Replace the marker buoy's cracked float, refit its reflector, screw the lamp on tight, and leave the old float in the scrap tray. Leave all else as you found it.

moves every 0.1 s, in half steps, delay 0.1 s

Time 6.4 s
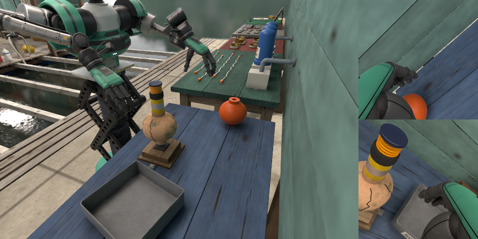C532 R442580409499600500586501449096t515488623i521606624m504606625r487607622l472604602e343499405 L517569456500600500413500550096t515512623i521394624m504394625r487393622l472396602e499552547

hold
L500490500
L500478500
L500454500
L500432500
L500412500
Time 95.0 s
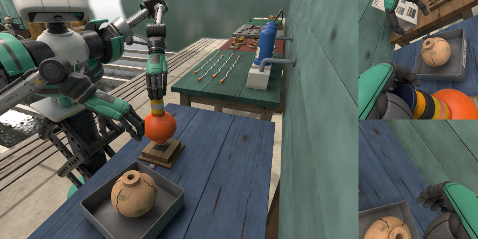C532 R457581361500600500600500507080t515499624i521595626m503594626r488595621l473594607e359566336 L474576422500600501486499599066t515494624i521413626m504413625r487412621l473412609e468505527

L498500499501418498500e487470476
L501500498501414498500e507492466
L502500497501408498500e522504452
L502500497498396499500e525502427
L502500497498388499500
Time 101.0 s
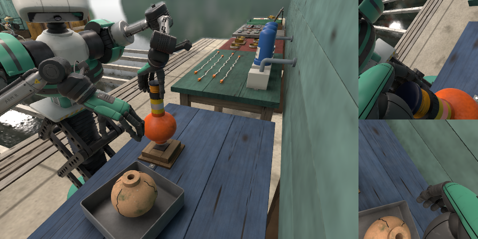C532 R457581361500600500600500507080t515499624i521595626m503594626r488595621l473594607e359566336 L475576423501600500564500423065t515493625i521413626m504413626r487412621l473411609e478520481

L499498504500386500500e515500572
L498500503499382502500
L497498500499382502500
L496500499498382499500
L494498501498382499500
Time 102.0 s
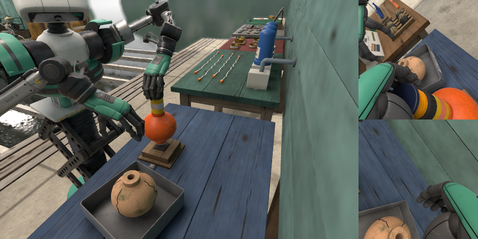C532 R457581361500600500600500507080t515499624i521595626m503594626r488595621l473594607e359566336 L475576423500600502542498591066t515493625i521413626m504413626r487412621l473412609e477518523

L498498496498406499500e456428517
L500500497498414499500e456422496
L498500499500420500500e468442487
L498500499501420498500e490472480
L501500498501414498500e508492469
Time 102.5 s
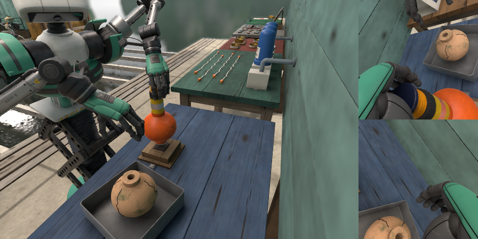C532 R457581361500600500600500507080t515499624i521595626m503594626r488595621l473594607e359566336 L474576423500600501461499592066t515493625i521413626m504413626r487412621l473412609e467503526

L504498498500406497500e521502453
L502498497498398499500
L502500497498388499500
L502500497501382498500
L501500498501382498500e477462378
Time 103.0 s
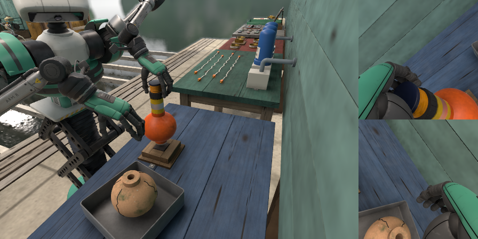C532 R457581361500600500600500507080t515499624i521595626m503594626r488595621l473594607e359566336 L475576422500600500403500526066t515493625i521413626m504413626r487412621l473412609e468497507

L501498498501382498500
L502500501501382498500e476490392
L500500503502380501500
L500500503502380501500e488514417
L500500503502382501500
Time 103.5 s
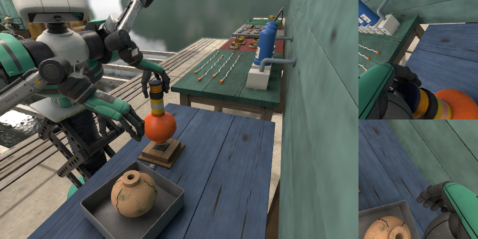C532 R457581361500600500600500507080t515499624i521595626m503594626r488595621l473594607e359566336 L475576422500600500428500430066t515493625i521413626m504413626r487412621l473412609e463496482

L500500503500384500500t500499500i500501500m500502500r500502500
L500500503500400500500t500493500i500506500m500507500r500507500l500505500e492512463
L500500503500422500500t500489500i500511500m500512500r500512500l500509500e459480458
L499500502500454500500t500489500i500511500m500511500r500511500e452470468
L499498502t500497500i500505500r500505500l499504498
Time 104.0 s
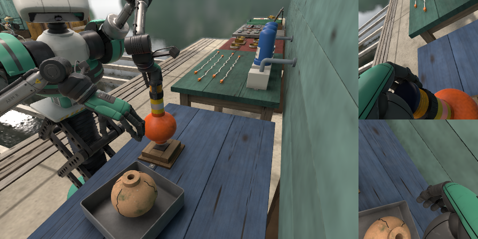C532 R457581361500600500600500507080t515499624i521595626m503594626r488595621l473594607e359566336 L476576423500600501497501400047t515485625i522423626m504423626r487423622l473421610e458495471

L499502502500516500500t500498499m500502499r500505500l499505499e505502506
L500502500499546502500t501483497i499509498m501504498
L501500498499578502500t502470492i499516496m501507497
L500500497500602500500t502468491i499517496m501509497e516492543
L498500499500614500500t502469492i499518496m500511498r500502500l500502500e536504563
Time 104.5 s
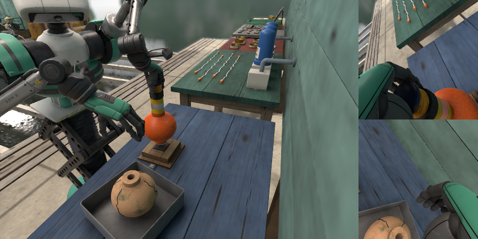C532 R457581361500600500600500507080t515499624i521595626m503594626r488595621l473594607e359566336 L476577422500600500453500412043t515482624i521424625m504424625r487428621l472426609e459494476

L498498499500616500500t502473494i499518497r500503500l500503500e540508575
L498498499499616502500t502477495i499516497m501510498
L497500498500618500500t501480496i500513498m501508498
L496500499500618500500t501485498i500511499m501506499e518506602
L496500499500616500500t500489498i500509499m501505499
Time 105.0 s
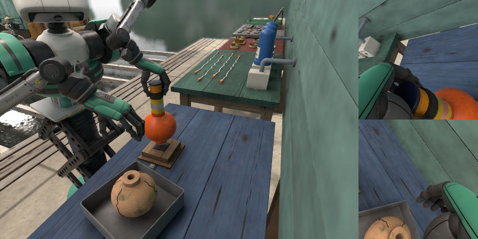C532 R457581361500600500600500507080t515499624i521595626m503594626r488595621l473594607e359566336 L475577422500600500401500485044t515482624i521424625m503424626r487431621l472429609e466495493

L494500501500616503500t500491499i500508499e520536617
L496500502500616503500t500492499i500507499
L496500502500612503500i499508499e517560608
L498500503499606502500t501489498
L496500502499602502500t501488498i499508499
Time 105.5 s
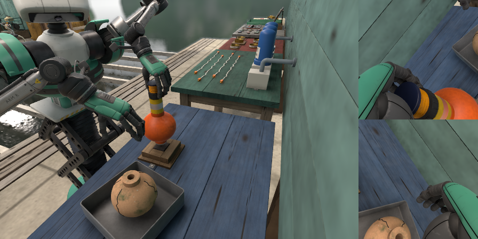C532 R457581361500600500600500507080t515499624i521595626m503594626r488595621l473594607e359566336 L474576422500600501434499575045t515484624i521424626m504424626r487431621l472429609e471505520

L499500502499598502500t501487498e516570546
L499500502502596501500i500509499e527584521
L500500503502598501500t501486498e533592502
L500500503502600501500e534584483
L500500503499606502500t501487498m500505499
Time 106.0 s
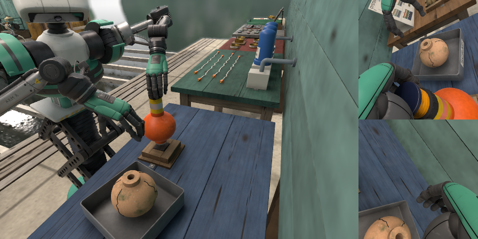C532 R457581361500600500600500507080t515499624i521595626m503594626r488595621l473594607e359566336 L474577423500600501522499598044t515484624i521424626m504425625r487431621l472429609e478528529

L500500503499614502500i500508498
L500498503500618500500t501488498e528518417
L502498501500620500500
L502498501500618500500t501487498e518502392
L502498501500618500500t501484498i499509499
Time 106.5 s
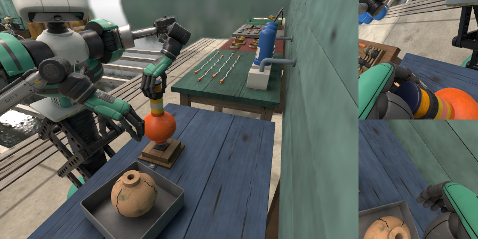C532 R457581361500600500600500507080t515499624i521595626m503594626r488595621l473594607e359566336 L475577423500600500594500533044t515484624i522424625m504425625r487431621l472429609e484534509

L502498501500618500500t501483497i499510499m501505499e501490392
L502498501503618500500e492484398
L502498501501618498500t500485498e485472408
L502498501501618498500t500487498i500508499m500505499e475448421
Re500502500 L502498501501604498500t500494499i500504499m500502499e470432439
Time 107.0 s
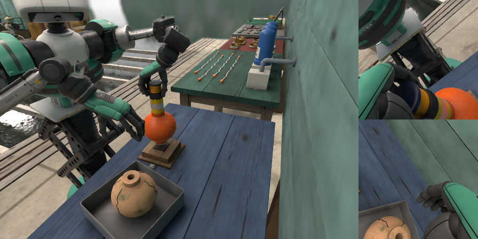C532 R457581361500600500600500507080t515499624i521595626m503594626r488595621l473594607e359566336 L475577423499600500577500437044t515484624i521424626m504425626r487431621l472429609e482529485

L502498501501582498500t500499500i500499500m500499500e469430458
L502498501501550498500t500501500r500499500l500499500
L502496501501522498500t500501500i500498500m500498500r500498500l500498500
Lt500502500i500498500m500497500r500497500l500497500
Lt500503500i500496500m500496500r500495500l500495500
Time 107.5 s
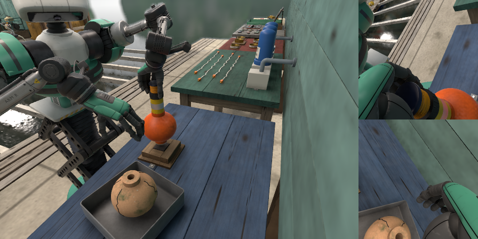C532 R457581361500600500600500507080t515499624i521595626m503594626r488595621l473594607e359566336 L476576423500600501546501411049t516486625i521422626m504422626r487429621l472427609e477520479

Lt499507500i500492500m500492500r500487500l500486500
Lt499505500i500494500r500487500l501489500
Ll501494500
Lm500499500l500497500
L499500502500484500500t500502500i500498500m500498500r500497500l500496500
